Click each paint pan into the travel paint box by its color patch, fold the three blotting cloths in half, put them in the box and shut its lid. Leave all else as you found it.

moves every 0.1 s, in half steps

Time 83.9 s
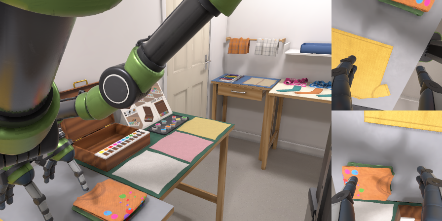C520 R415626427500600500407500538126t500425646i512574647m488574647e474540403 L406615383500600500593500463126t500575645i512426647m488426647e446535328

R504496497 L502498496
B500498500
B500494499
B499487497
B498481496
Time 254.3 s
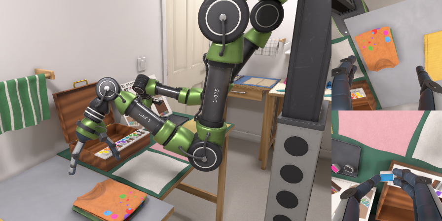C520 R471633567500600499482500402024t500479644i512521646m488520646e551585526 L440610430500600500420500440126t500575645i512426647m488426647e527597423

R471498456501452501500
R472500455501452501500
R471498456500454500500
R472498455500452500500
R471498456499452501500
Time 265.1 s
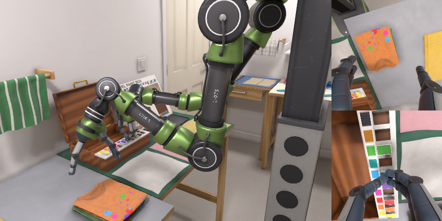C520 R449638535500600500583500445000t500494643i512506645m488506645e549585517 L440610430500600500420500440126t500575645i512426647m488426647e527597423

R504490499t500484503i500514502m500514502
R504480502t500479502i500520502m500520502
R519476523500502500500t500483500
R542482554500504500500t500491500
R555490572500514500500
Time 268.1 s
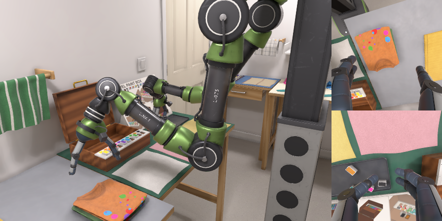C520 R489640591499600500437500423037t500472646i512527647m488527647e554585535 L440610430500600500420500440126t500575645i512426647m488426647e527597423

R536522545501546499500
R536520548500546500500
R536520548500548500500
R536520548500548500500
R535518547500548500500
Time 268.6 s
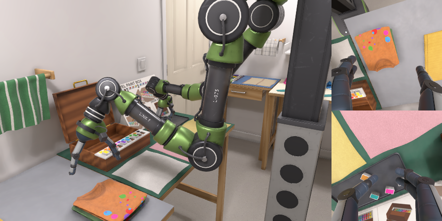C520 R496645601500600500415500448037t500472646i512527647m488527647e552582542 L440610430500600500420500440126t500575645i512426647m488426647e527597423

R536518545500548500500
R536516548500548500500
R538514547500548500500
R535510547500546500500
R536510545500546500500
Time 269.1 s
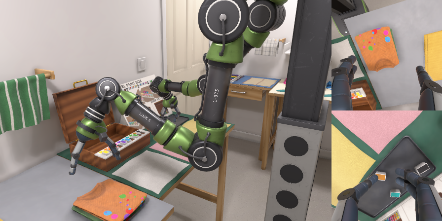C520 R503648610500600500402500480037t500472646i512527647m488527647e551577550 L440610430500600500420500440126t500575645i512426647m488426647e527597423

R528514537500536500500
R516524520500522500500
R507522507
R503514500
hold
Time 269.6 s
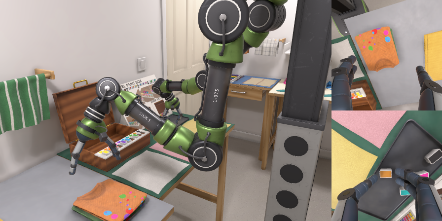C520 R505652614500600500400500493037t500472646i512527647m488527647e549574556 L440610430500600500420500440126t500575645i512426647m488426647e527597423

hold
hold
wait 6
R501502499
R501506499500502500500
R500508500
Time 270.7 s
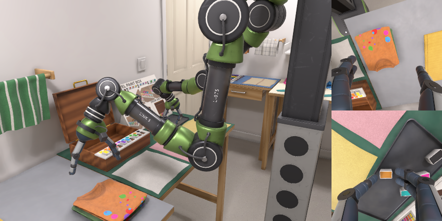C520 R506653614500600500400500493037t500472646i512527647m488527647e549573556 L440610430500600500420500440126t500575645i512426647m488426647e527597423

R501510501
R503510500
R503508500
R501506499
R501506499
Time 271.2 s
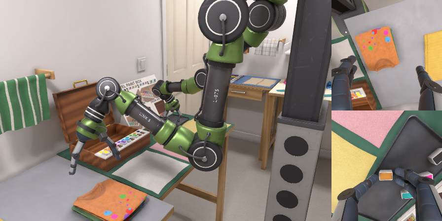C520 R505655614500600500400500493037t500472646i512527647m488527647e548572557 L440610430500600500420500440126t500575645i512426647m488426647e527597423

hold
hold
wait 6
R503500497t500505500i500495500m500495500
R504500499i500494500m500494500
Rt500506500m500494500
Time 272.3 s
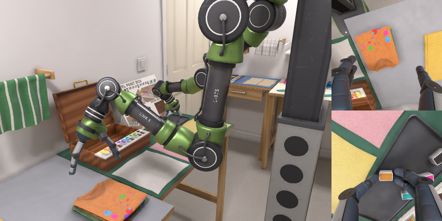C520 R506655614500600500400500493034t500474646i512525647m488525647e548572557 L440610430500600500420500440126t500575645i512426647m488426647e527597423

Rt500506500i500494500m500494500
R503500497t500501500i500499500m500494500
Rt500503499i500497499m500497499
R503500497t500510496i500492497m500493497
Rt500516494i500488496m500489496
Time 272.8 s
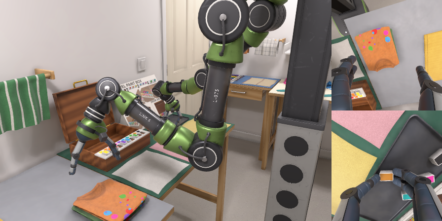C520 R506656614500600500400500493026t500477646i512521647m488520647e548572557 L440610430500600500420500440126t500575645i512426647m488426647e527597423

Rt500518493i500487495m500487495
Rt500516494
hold
Ri500487496
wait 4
R501496499
hold
hold
hold
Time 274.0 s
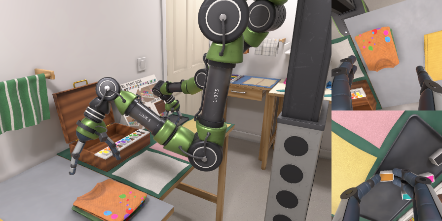C520 R506656614500600500400500493024t500479645i512521647m488520647e548572557 L440610430500600500420500440126t500575645i512426647m488426647e527597423

R501492499
R501484499
R501474499
R500470494500498500500
R494468484500486500500
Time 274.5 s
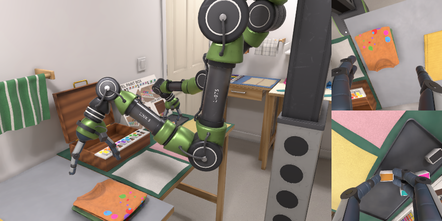C520 R506652614500600500400500493024t500479645i512521647m488520647e549573556 L440610430500600500420500440126t500575645i512426647m488426647e527597423

R484470471500470500500
R476470462500458500500
R472472458500452500500
R471472456500450500500
R471472456500450500500
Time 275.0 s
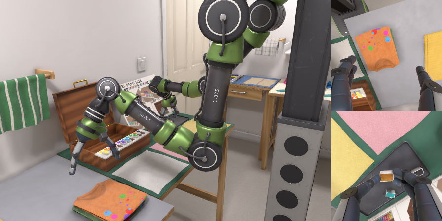C520 R501647608500600500406500467024t500479645i512521647m488520647e551579548 L440610430500600500420500440126t500575645i512426647m488426647e527597423

R471472456500450500500
R472472458500452500500
R472474458500452500500
R472474458500452500500
R472476458500450500500
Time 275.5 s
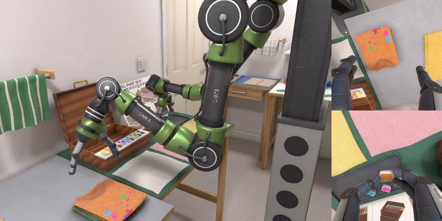C520 R494641598500600500425500434024t500479645i512521647m488520647e553583541 L440610430500600500420500440126t500575645i512426647m488426647e527597423

R472478458500450500500
R472480458500450500500
R472480458501452501500
R472480458501452501500
R472482458500452500500
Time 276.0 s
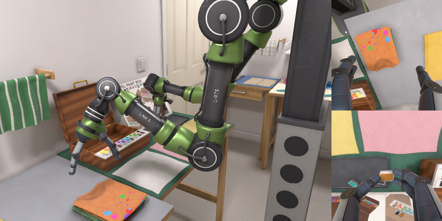C520 R488637590500600500453500412024t500479645i512521647m488520647e556586534 L440610430500600500420500440126t500575645i512426647m488426647e527597423

R470482459500450500500
R470484459499450501500
R472488458499450501500
R472490458499452501500
R472490458500452500500
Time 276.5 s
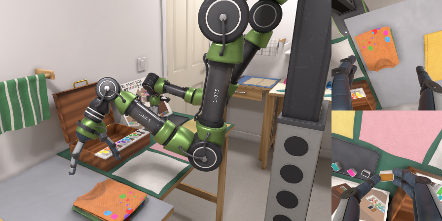C520 R482634582500600500483500401024t500479645i512521647m488520647e558588530 L440610430500600500420500440126t500575645i512426647m488426647e527597423

R472492458501452501500
R472492458501450501500
R472494458501450501500
R472496458500450500500
R472498458499450501500
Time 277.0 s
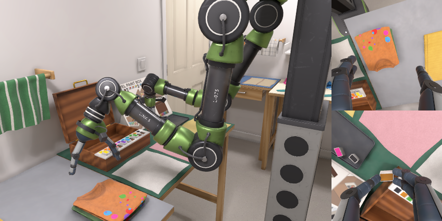C520 R475633573500600501518500402024t500479645i512521647m488520647e559589526 L440610430500600500420500440126t500575645i512426647m488426647e527597423

R473500459499452501500
R472498461499452501500
R472500458500452500500
R470500459500450500500
R472502458501450501500
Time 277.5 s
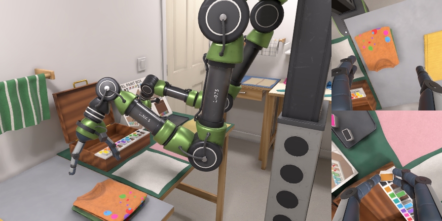C520 R468633564500600500554500416024t500479645i512521647m488520647e560590524 L440610430500600500420500440126t500575645i512426647m488426647e527597423

R472502458500450503500
R472504458499452501500
R472502458499452501500
R470502459500452500500
R472502461500454500500
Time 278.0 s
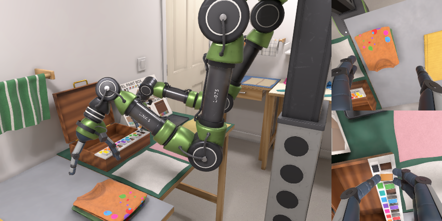C520 R463634556500600500577500437024t500479645i512521647m488520647e559590523 L440610430500600500420500440126t500575645i512426647m488426647e527597423

R483510472500466500500
R492518486
R500522494
R501520499
hold
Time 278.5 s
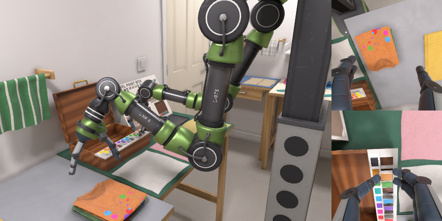C520 R460638553500600500586500449024t500479645i512521647m488520647e559589523 L440610430500600500420500440126t500575645i512426647m488426647e527597423

hold
hold
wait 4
R503500503
hold
hold
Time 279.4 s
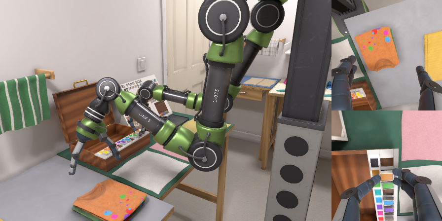C520 R460639553500600500586500449024t500479645i512521647m488520647e559589523 L440610430500600500420500440126t500575645i512426647m488426647e527597423

R503498500t500515496i500486496m500486495
hold
hold
hold
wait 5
R504498499
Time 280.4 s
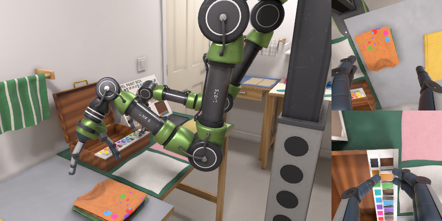C520 R460638553500600500586500449024t500478646i512521647m488519647e559589523 L440610430500600500420500440126t500575645i512426647m488426647e527597423

R504500499
R504502499
R503504497
R501506499
R501506499
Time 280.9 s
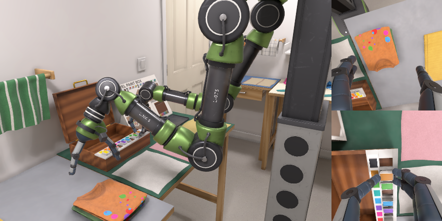C520 R460639553500600500586500449024t500478646i512521647m488519647e559590522 L440610430500600500420500440126t500575645i512426647m488426647e527597423

R503504500
R503502500
R503504500
hold
R503504500
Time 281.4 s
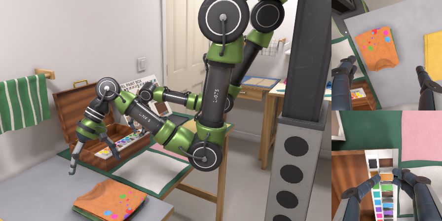C520 R460640553500600500586500449024t500478646i512521647m488519647e560590522 L440610430500600500420500440126t500575645i512426647m488426647e527597423

R503504500
R503506500
hold
hold
R501500501
hold
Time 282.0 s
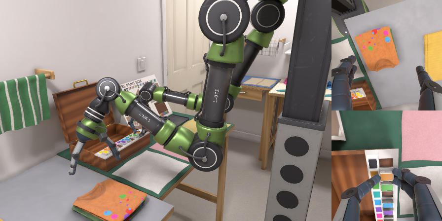C520 R460640553500600500586500449024t500479646i512521647m488519647e559590522 L440610430500600500420500440126t500575645i512426647m488426647e527597423

hold
R503500500
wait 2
Rt500509497i500492498m500492498
Rt500502500i500499500m500499500
Rt500499500i500501500m500501500
Rt500498500i500503500m500503500
Rt500496500i500504500m500503500
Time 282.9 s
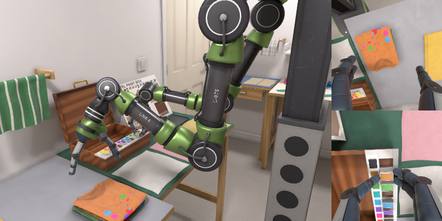C520 R460640553500600500586500449029t500477646i512523647m488522647e560590522 L440610430500600500420500440126t500575645i512426647m488426647e527597423

Rm500503500
Rt500497500i500503500m500503500
Rt500497500i500503500m500503500
R503496500m500503500
R503488500
R503480500499502501500m500501500
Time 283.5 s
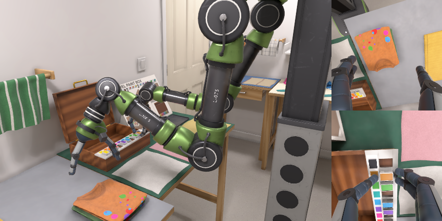C520 R461640553500600500586500449036t500473646i512526647m488526647e560590522 L440610430500600500420500440126t500575645i512426647m488426647e527597423

R501476499499506501500t500501500i500499500
R503480500499510501500
hold
hold
hold
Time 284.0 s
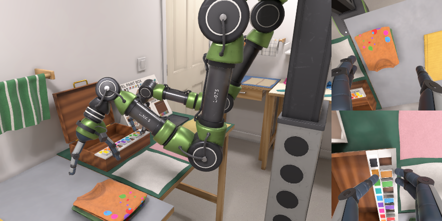C520 R461637553499600499583500445035t500474646i512525647m488526647e559590522 L440610430500600500420500440126t500575645i512426647m488426647e527597423

hold
Rt500507500i500493500m500493500
Rt500512500i500488500m500488500
Rt500512500i500488500m500488500
Rt500503499i500498499m500498499
Rt500507497i500494498m500494498
